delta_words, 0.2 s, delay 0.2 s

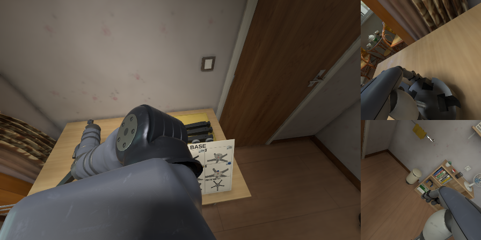R 490 237 -245, 0 100 0, 95 0 32, 96, tips 15 -12 123, 21 106 124, 4 106 125, -13 107 122, -28 104 102. L -551 745 389, 0 100 0, 90 0 44, 93, tips 15 8 124, 24 -99 126, 6 -100 125, -10 -41 66, -21 -39 60. Base. Head 72 48. Camera 786, 0 74 67, 100 0 0

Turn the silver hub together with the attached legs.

R right 0 L right 0 close 6t500494502i500503500m500504500l500500500 B500500500
